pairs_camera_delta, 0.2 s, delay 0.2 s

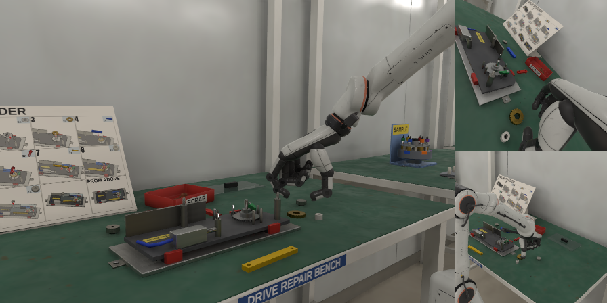R 180 120 913, -1 99 12, -93 -6 37, 29, tips 23 31 155, 23 101 157, 9 61 105, -14 57 93, -31 56 84. Camera 259, 0 -99 -12

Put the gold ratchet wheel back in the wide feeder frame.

position x=+0 y=+2 z=+6 rotation rx=-0.3 ry=-3.6 rz=-0.4 grip=-1 thumb thumb_x=+0 thumb_y=+0 thumb_z=+0 index index_x=-1 index_y=+0 index_z=+0 middle middle_x=+0 middle_y=+0 middle_z=+0 little little_x=+1 little_y=-1 little_z=+0
